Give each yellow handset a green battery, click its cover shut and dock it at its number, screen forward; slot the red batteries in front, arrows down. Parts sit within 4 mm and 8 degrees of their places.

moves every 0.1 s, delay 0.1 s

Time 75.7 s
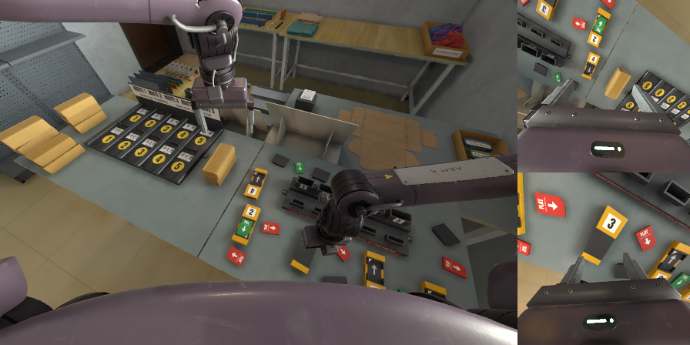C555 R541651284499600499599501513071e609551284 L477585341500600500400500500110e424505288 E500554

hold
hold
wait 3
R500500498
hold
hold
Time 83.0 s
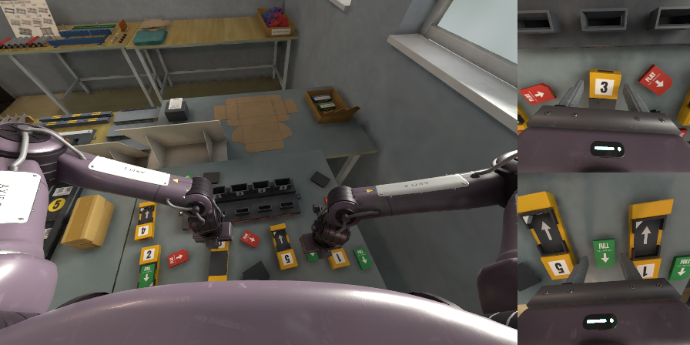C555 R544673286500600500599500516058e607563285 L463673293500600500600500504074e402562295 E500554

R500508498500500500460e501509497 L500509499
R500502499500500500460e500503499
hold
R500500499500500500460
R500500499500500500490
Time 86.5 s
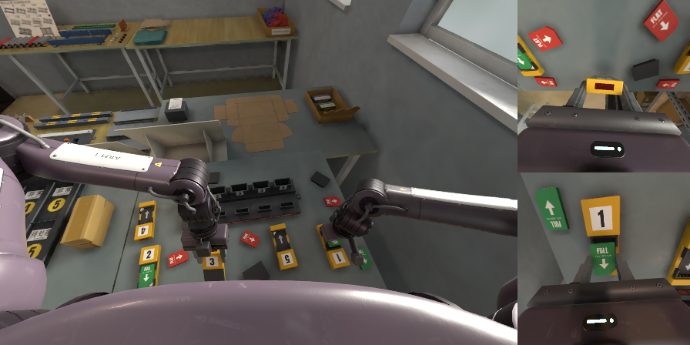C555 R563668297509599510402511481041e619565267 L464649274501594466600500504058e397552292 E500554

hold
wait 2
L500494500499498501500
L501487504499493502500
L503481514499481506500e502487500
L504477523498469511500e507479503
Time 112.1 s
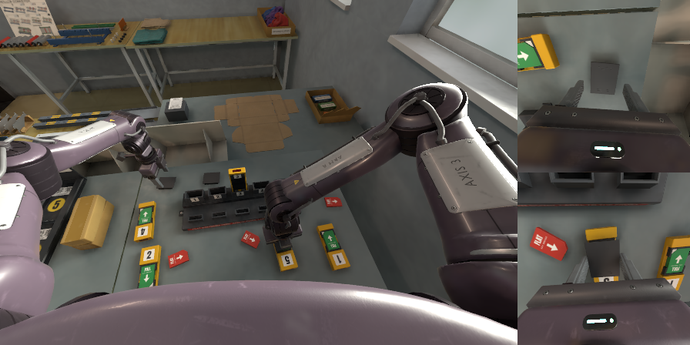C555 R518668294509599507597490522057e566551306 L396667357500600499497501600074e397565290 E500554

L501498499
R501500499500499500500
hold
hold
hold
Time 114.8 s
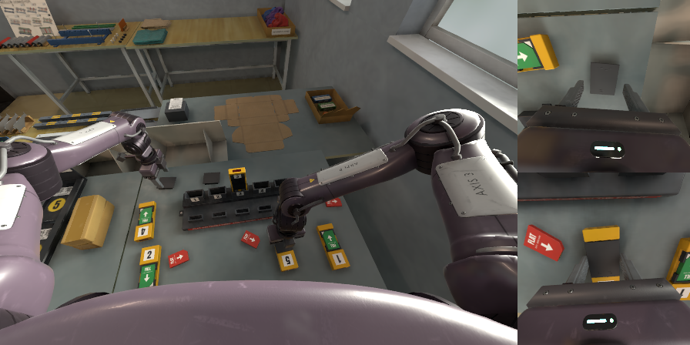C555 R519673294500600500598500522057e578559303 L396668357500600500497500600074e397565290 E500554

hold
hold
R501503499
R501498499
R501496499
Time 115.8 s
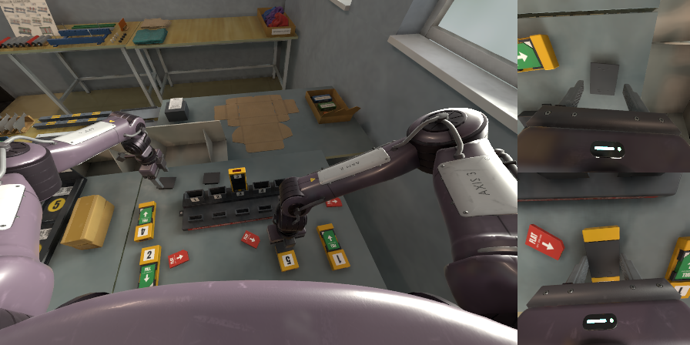C555 R519672294500600500598500522057e579558303 L396667357500600500497500600074e396565290 E500554

R500502499 L501509498
R500504499 L501519497
R501503499 L501520497
R501500499500500501514 L501515498500500501460
L501507498500500501460
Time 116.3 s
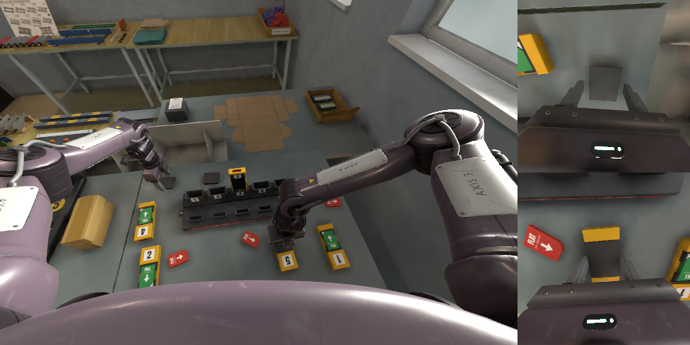C555 R519673293500600500598500522057e579559303 L396675357500600500497500600074e400569291 E500554

L502501498500500500460
hold
L501499498500500500460
L501498498500500500490
R501499500 L501498498500500500490
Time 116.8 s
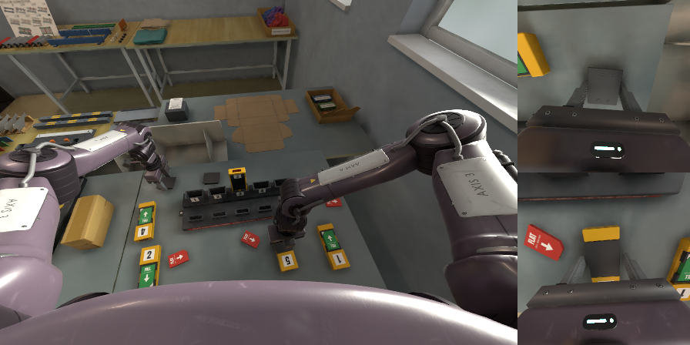C555 R519673293499600499598501522071e579559303 L396676357500600500497500600057e401570292 E500554

R501495500 L501493499501500500490
R502490497500500500503 L501487497501502500500
R504484487 L498477487501510500500
R506480477 L496470476501520499500
R507486469 L494474467502529498500
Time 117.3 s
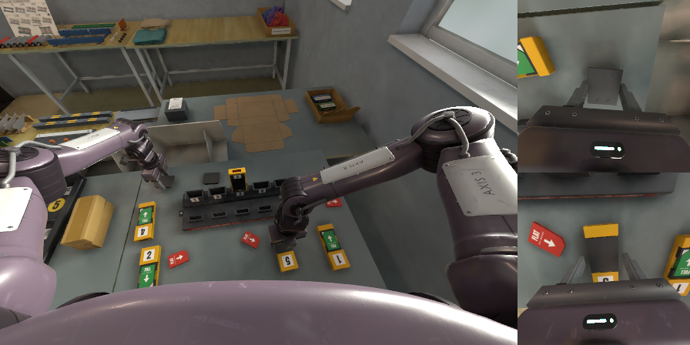C555 R520668290499600499598501522071e581556301 L395669353500600501508499600057e390563284 E500554

R507496466 L493483462502535498500
R506503473 L493490462502537498500
R505505481500501499500 L494494462503538499500
R503505490 L494497462504538499500
R502503496500500500500 L493499461503537499500
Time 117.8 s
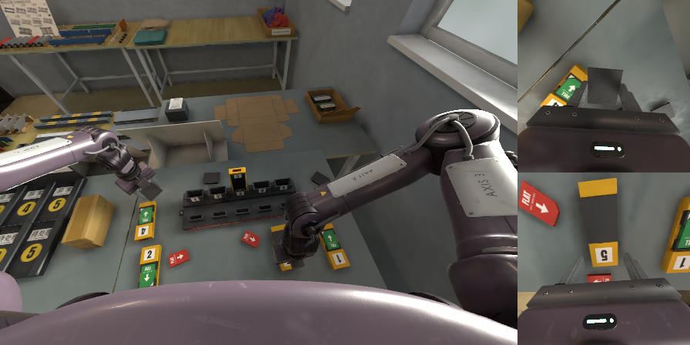C555 R523667277500600500598500521074e581559302 L391662334504600505569494572057e375556264 E500554

L493502464504534500500
L494506468504530500500
R501500499 L496509477503521500500
L498511487501512500500
L500509494500506500500
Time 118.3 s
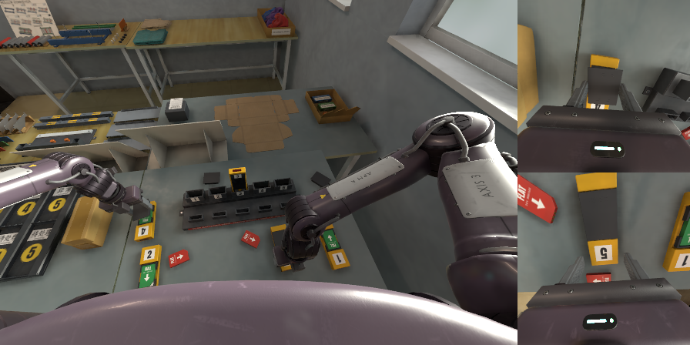C555 R523668277500600500598500521074e582560302 L387666319508599508596490527057e370556252 E500554

L501505498
hold
hold
hold
hold
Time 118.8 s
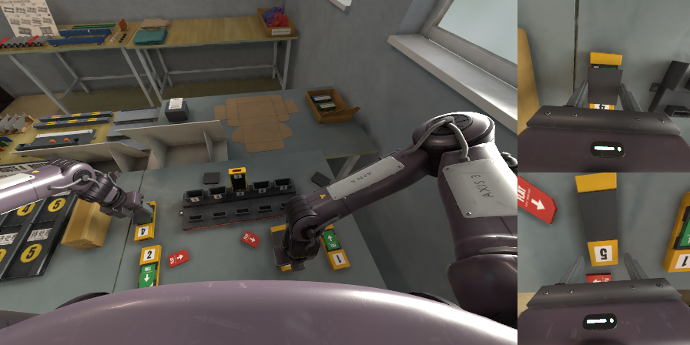C555 R523668277500600500598500521074e582560302 L387668317508599507597490524057e370556252 E500554

hold
R501500499
hold
hold
L501499500e501497505
L500500501
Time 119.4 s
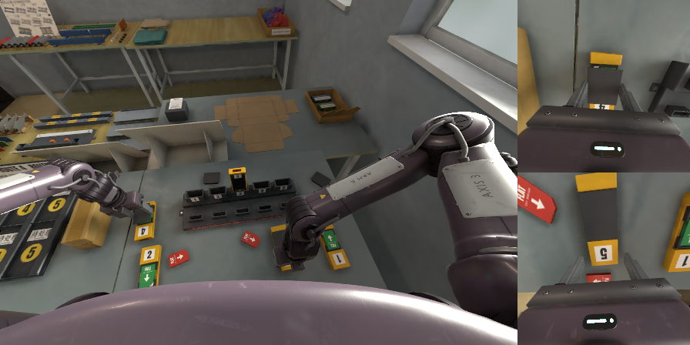C555 R523668277500600500598500521074e582560302 L387668318508599507597490524057e370555252 E500554

L501503502
L501507499
L501506499
L501503499501500500500
L503501499
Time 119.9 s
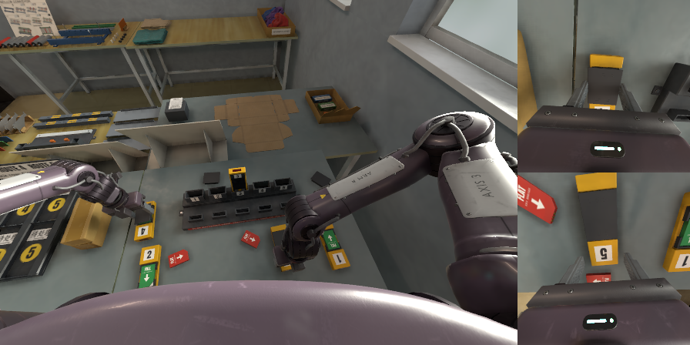C555 R523667277500600500598500521074e582559302 L387671318509599508597490524057e371556254 E500554

L504500500500500501500
L504500501499500506500
L503501501498500510500
L502502500499500507500
L502502499501500503500
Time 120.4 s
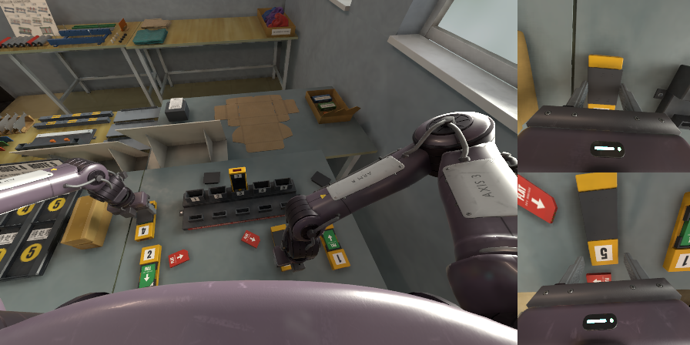C555 R523668277500600500598500521074e582559302 L388672319498600506597500524057e372556258 E500554

L501501497
L501500495500500500500
L501501496496500499500
L501501498493500498500
L501501499
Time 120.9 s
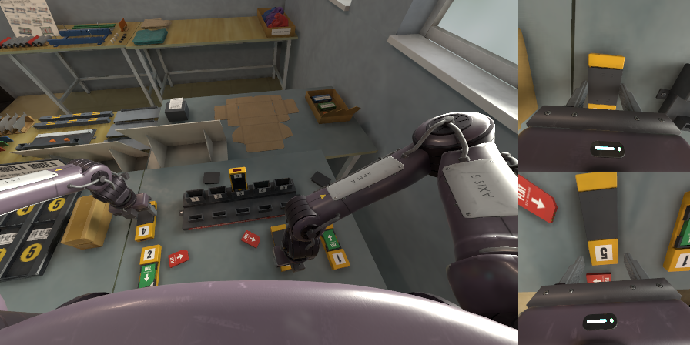C555 R523667277500600500598500521074e582559302 L388673318500600501597500524057e373557261 E500554

hold
L501502499500500500500
L501505499
L501506499
L501507499
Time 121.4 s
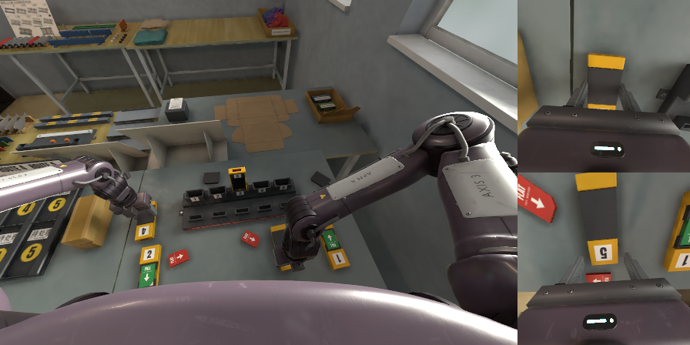C554 R523668277500600500598500521074e581560303 L388673319500600500597500524057e373557262 E500554

hold
L501506499
L501502499
L501498499
L501495499
L501493499
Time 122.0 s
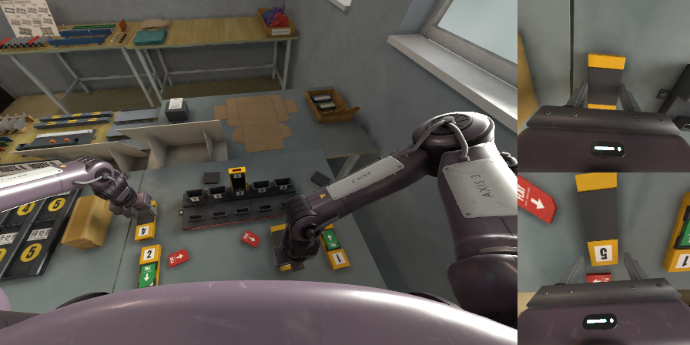C555 R523668277500600500598500521074e582559302 L388673318500600500597500524057e373557261 E500554

hold
hold
hold
L501498499
hold
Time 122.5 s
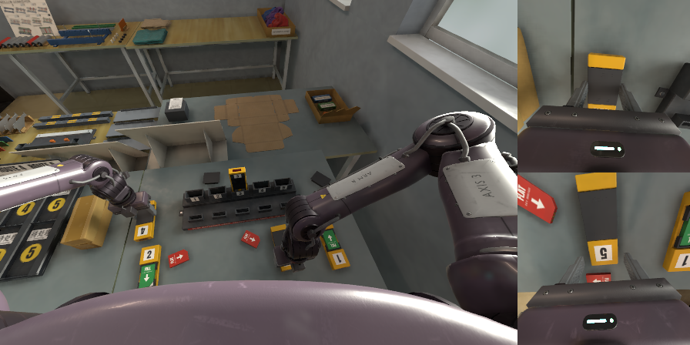C555 R523667277500600500598500521074e582559302 L388672318500600500597500524057e373556261 E500554

hold
L501501499
L501503499500500500514
L501502499
hold
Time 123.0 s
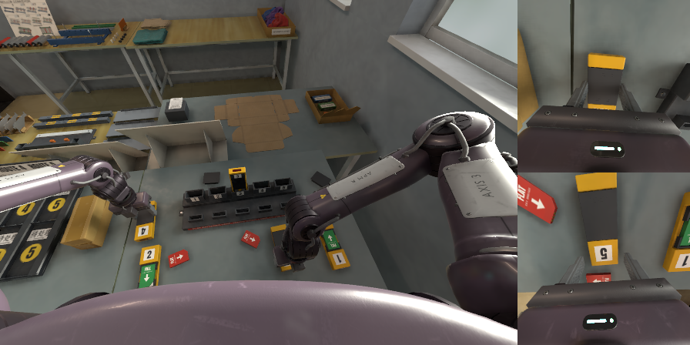C555 R523667277500600500598500521074e582559302 L388673318500600500597500524057e373557261 E500554

hold
hold
hold
hold
L501495499
L501490497500500500503
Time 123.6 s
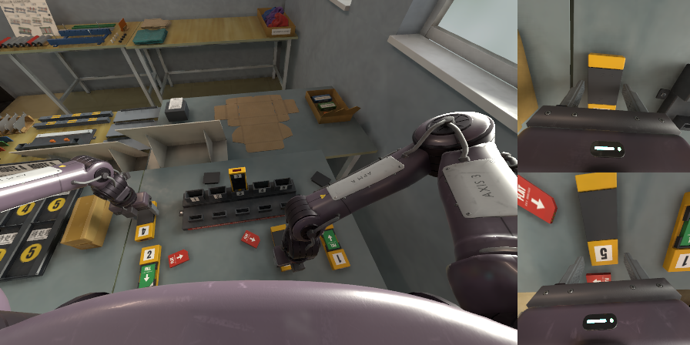C555 R523667277500600500598500521074e582559302 L388673318500600500597500524071e373557261 E500554

L504483488
L506479478
L507485470
L509495467
L508502473
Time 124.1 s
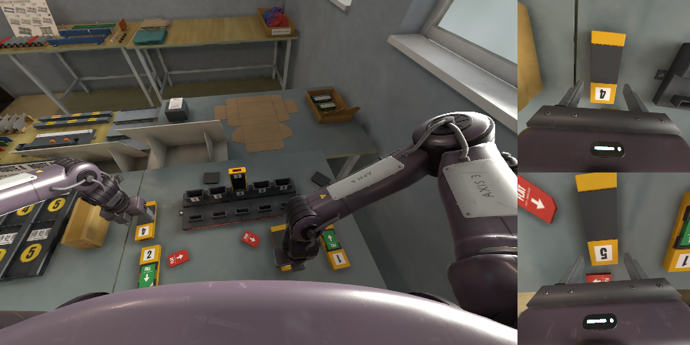C555 R523667277500600500598500521074e582559302 L391665306500600500597500524074e369555248 E500554

L505505482
L503505490
hold
L501500498
hold
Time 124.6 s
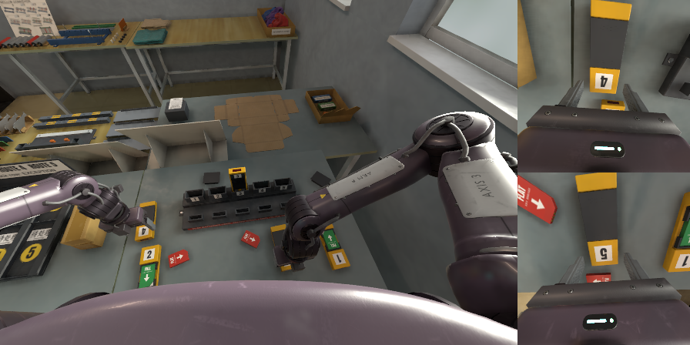C555 R523668277500600500598500521074e582559302 L392667301500600500597500524074e368555245 E500554

hold
hold
L501510499
L501520499
L501520499
L501515500501500501483
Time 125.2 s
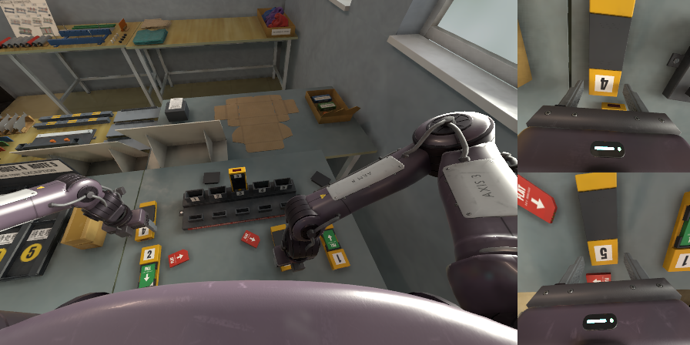C555 R523667277500600500598500521074e582559302 L392673301500600500597500524074e369556249 E500554

L501508499
L501501498500500500500
hold
L500497500501500500500
L500490501506500501500
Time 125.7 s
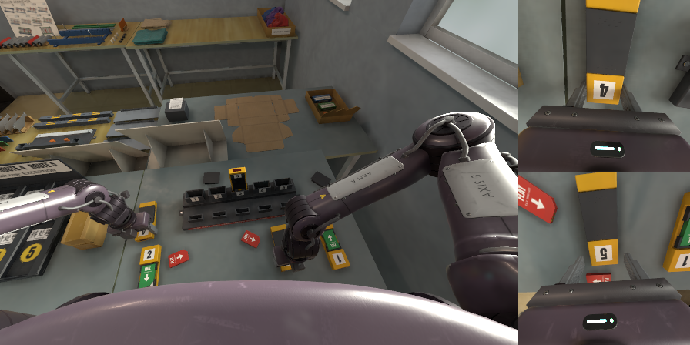C555 R523667277500600500598500521074e582559302 L393676301500600500597500524058e369557250 E500554

L500481503511500503500
L500472506516500504500
L499465511521500505500
L497463517524500506500
L495463523525500506500
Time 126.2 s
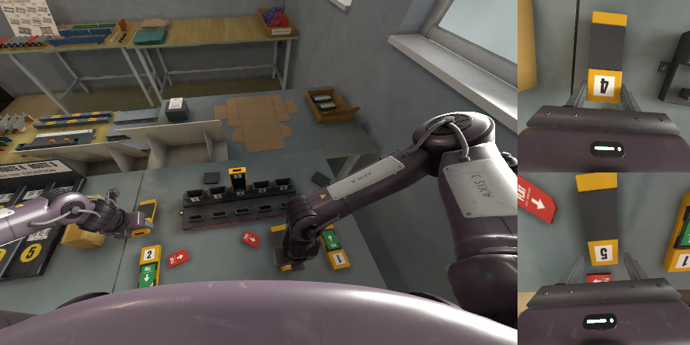C555 R523667277500600500598500521074e582559302 L392664305493596528597500524058e367554228 E500554

L494467527524500506500
L494472528522500505460
L495479524518500504490
L497485517513500503490
L499492509508500502490
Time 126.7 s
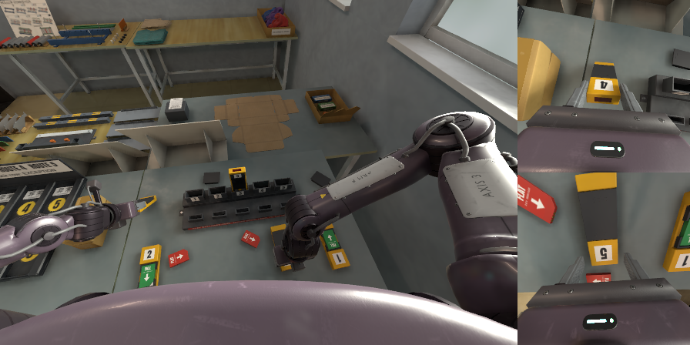C555 R523668277500600500598500521074e582559302 L388649319484577561597500524058e368552219 E500554

hold
L501498498
hold
hold
hold
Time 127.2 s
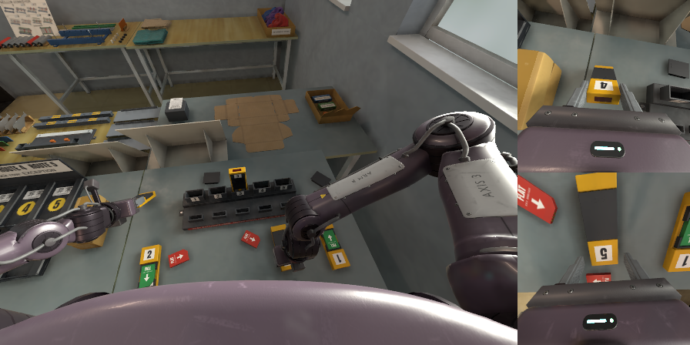C555 R523668277500600500598500521074e582559302 L388648321484574565597500524057e368552219 E500554

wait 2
L504493500
L508487503
L521480511
L536476520
L546476526
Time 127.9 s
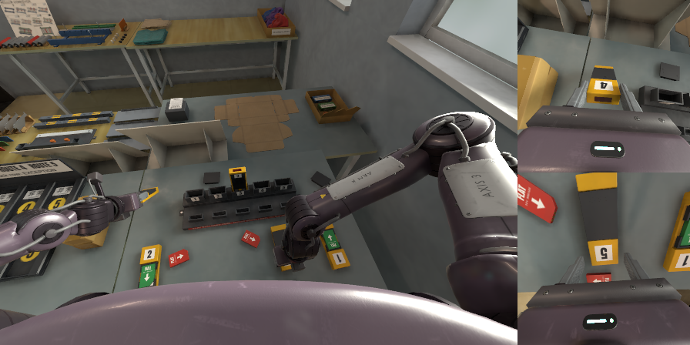C554 R523667277500600500598500521074e582559303 L396641326483574565597500524057e368553224 E500554

L549478528
L551481527500500500500
L552482525499501499500e512494573
Re499498501 L552484524496501499500e522489578
L552481526494500500500
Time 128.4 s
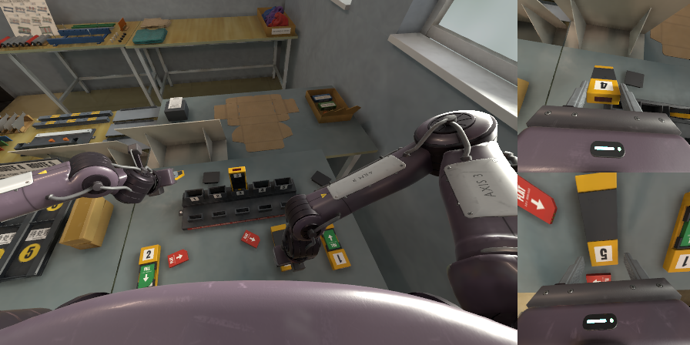C555 R523667277500600499598500521074e582559302 L423631341485577563597501523057e372551258 E500554

L557486523492500498500
L555489521490501498500
L555488519489501498500
L555489517487501497500e553479546
L555490515486502497500e557466538
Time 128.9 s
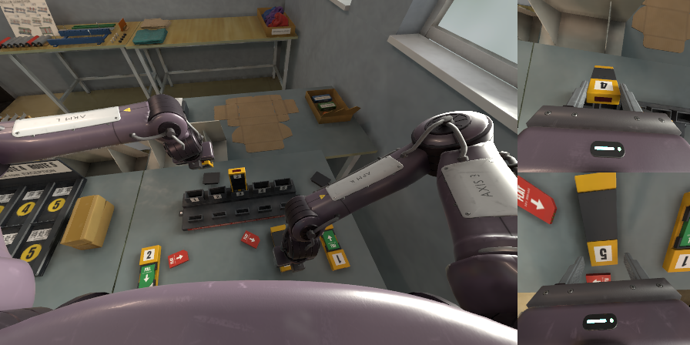C555 R523668276500600500598500521074e581559302 L453626352489589544598502522057e397545291 E500554

L554489514486502497500e560470531
L555490511485502497500e562479525
L555492508484502497500e565483519
L555493503484502496500e565487513
L554494495484502495500e564493508
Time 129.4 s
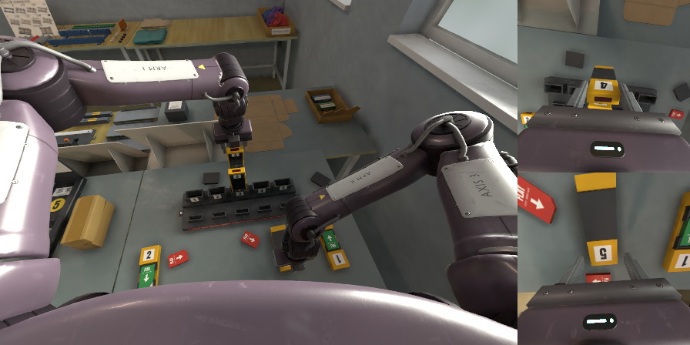C555 R522668276500600500598500521074e580559302 L482622358495599515598502518057e430533303 E500554

L547496484485502496500e552499503
L538499475488502497500e537500500
L522502473493501498500e517498499
L509502477e502499500
L501503486499500499500e498502501
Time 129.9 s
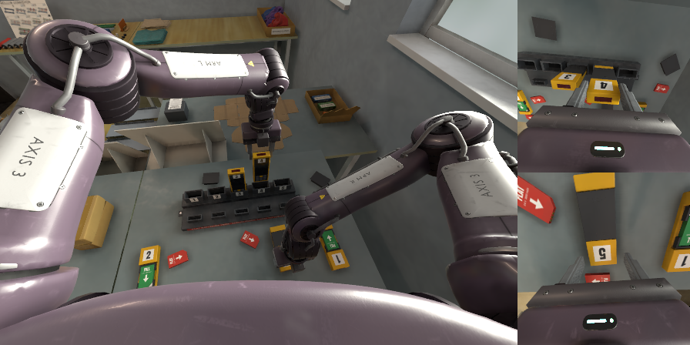C555 R522668276500600500598500521074e580559302 L500622348500600497599501515057e444531304 E500554

L498503495
hold
hold
hold
hold
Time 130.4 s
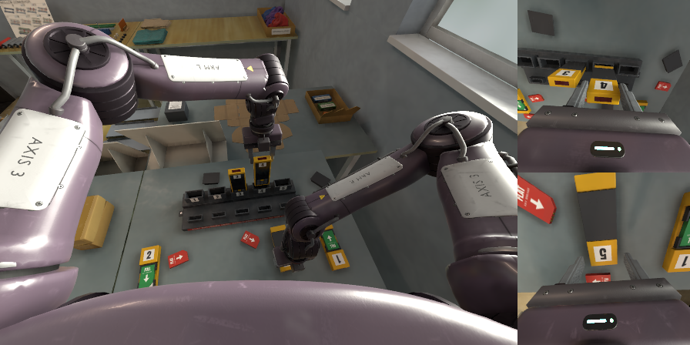C555 R522668276500600500598500521074e580559302 L500624347501600496599500515057e444532304 E500554

L499498498
hold
L498499499
hold
hold
hold
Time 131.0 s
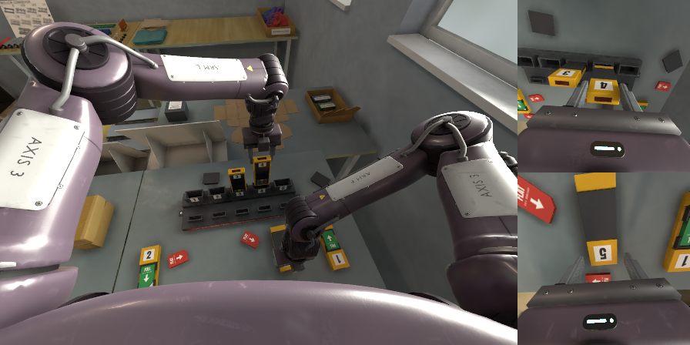C555 R522668276500600500598500521074e580559302 L500624347501600496599500515057e444532304 E500554

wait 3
L493501498500500494500
L489503497500500489500
L491507497500500492500
L495509497
L497506497
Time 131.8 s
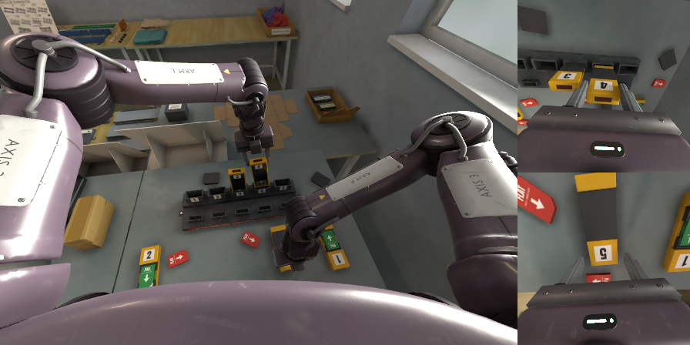C555 R523668276500600500598500521074e581559302 L497627347511599496598490515057e434534304 E500554

L497502498
L503503499499500506500
L509506500498500511500
L508511499
L503514499500500503500
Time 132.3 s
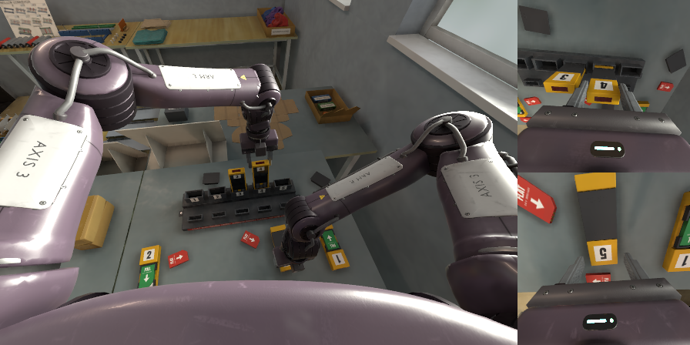C555 R522668276500600500598500521074e580559302 L499631347501600494599500515057e443536305 E500554

L500514499
L498512498500500500500
L499506498
hold
hold
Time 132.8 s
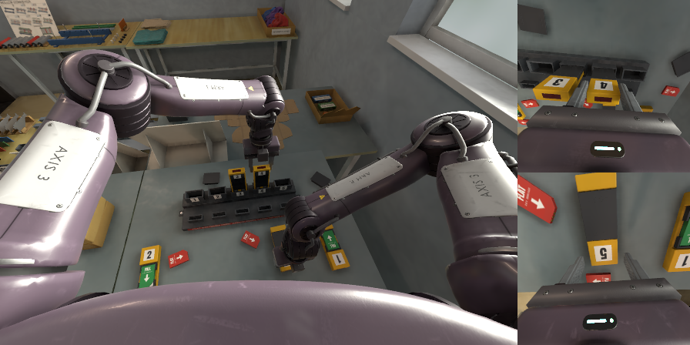C555 R522668277500600500598500521074e580559302 L500636347501600495599500515057e446539306 E500554

hold
L499502499500500500511
hold
hold
L500502498
hold
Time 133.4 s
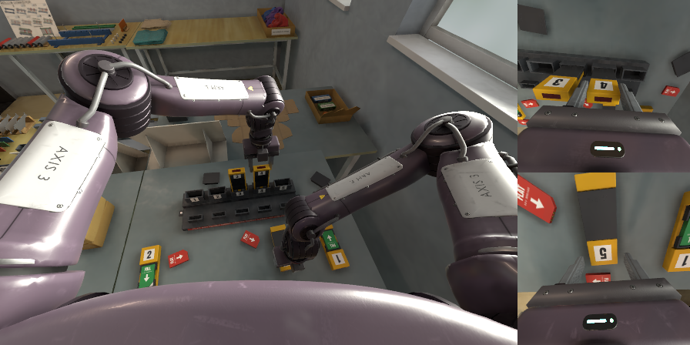C555 R522668277500600500598500521074e580559302 L499636347501600494599500515068e445539306 E500554

hold
L499498498
L499493497
L498487497
L493477502500497500500
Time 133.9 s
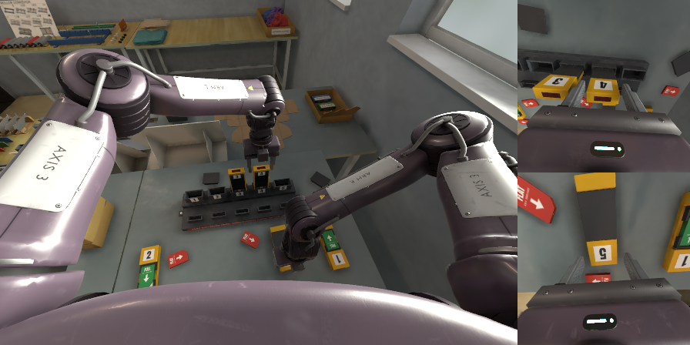C555 R522668276500600500598500521074e580559302 L499634346501600495599500515068e445538305 E500554

L485471508500493500506
L472484515500483501500
L460501519501472502500
L455514517501467502500
L455519514501466501500
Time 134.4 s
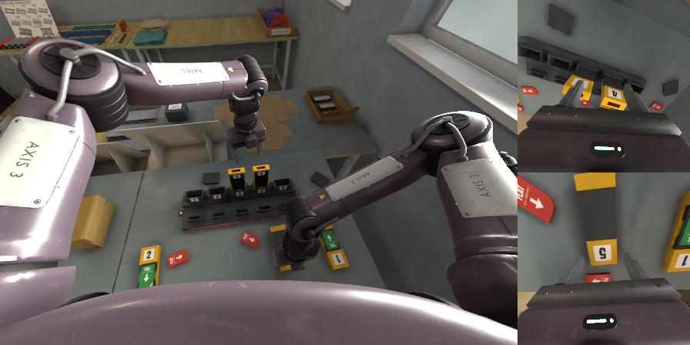C555 R522668276500600500598500521074e580559302 L483630355500600496586502552074e435538305 E500554

L457523510501466501500e478517500
L458526507501466501500e481516499
L460528506501467501500e480520498
L460531506501467502500
L462533506501468501500
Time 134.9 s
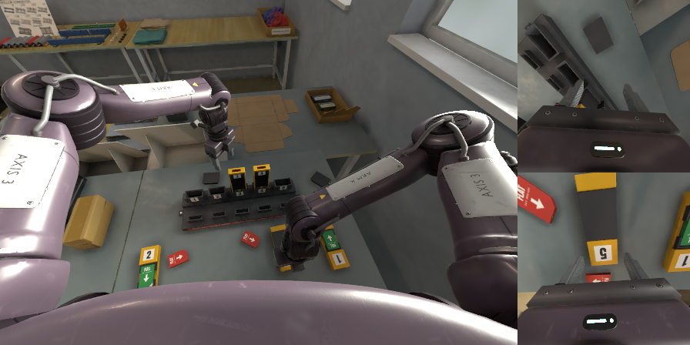C555 R522667276500600500598500521074e581559302 L461644360500600497537502593074e422547304 E500554

L464535505502471501500
L468536504501475501500
L475534503501480501500
L484528502501488500500
L491521501501494500500
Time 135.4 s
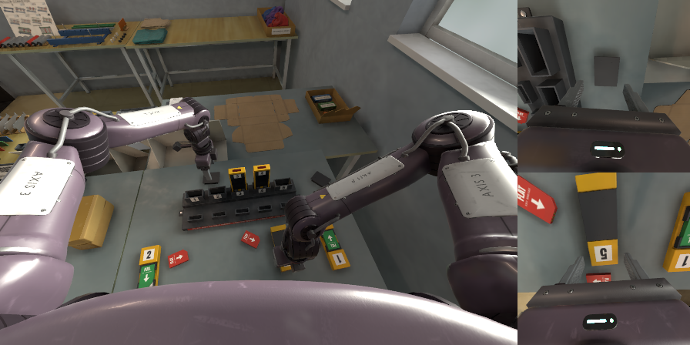C555 R523667276500600500598500521074e581559302 L445663363500600499495501600074e418560302 E500554

L496512500
L499505499500499500500
L499501498
L500500498
hold
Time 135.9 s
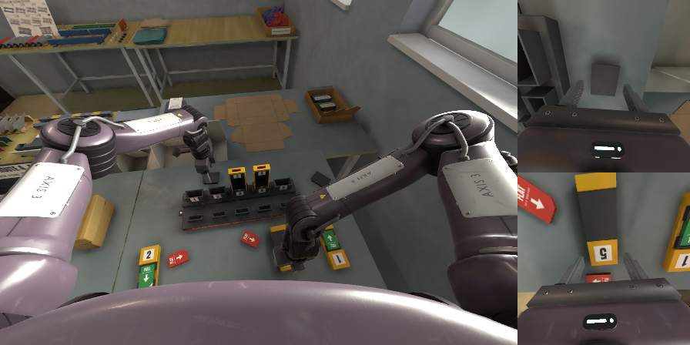C555 R523667276500600500598500521074e581559302 L444667363500600499492501600074e419563302 E500554

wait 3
L501499498
hold
L501499498
hold
hold
R501509499 L500508499501500501500
R501519500e503517496 L499518499
R500520500e506522494 L499519499
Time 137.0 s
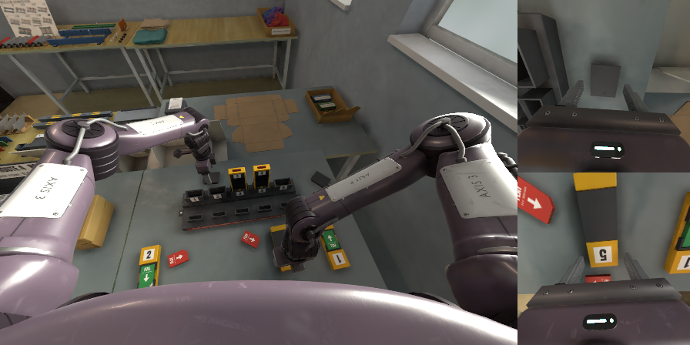C555 R523672277500600500598500521074e581563301 L444672363499600499492501600074e421565303 E500554

R500516500501500500483e505516496 L500514499501500500460
R501509499 L500508499501500500460
L500502498500500500460
hold
hold
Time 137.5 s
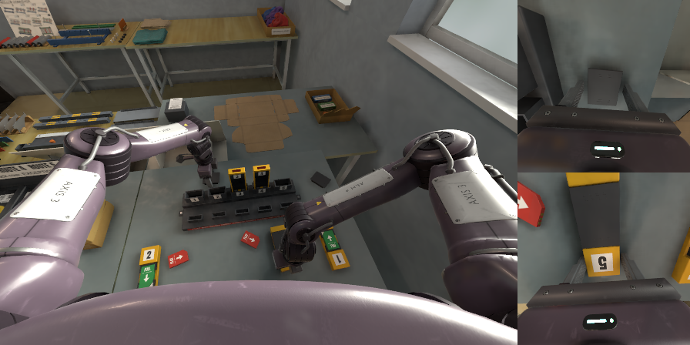C555 R523676277500600500598500521058e582568300 L444676364500600500492500600059e423568302 E500554

L500498498500500500460
R500498499 L500498498500500500490
R500491500504500501500 L500493499500500500490
R500482502508500502500 L500485498500501500490
R499473506513500503500 L499468493500502500500
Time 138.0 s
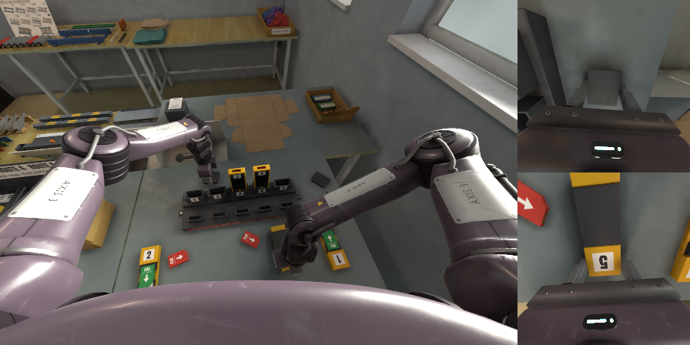C555 R523673277499600506598500521058e583566300 L444673363500600500493500600057e421566302 E500554

R497466511516500504500 L496455486500504500500
R495463516518500504500 L490454473500510500500e463468489
R494463521519500504500 L485461460499516501500e460469483
R494468526519500504500e496490501 L481472450498520501500e461476478
R494473527517500503490e490486505 L480483446497522501500
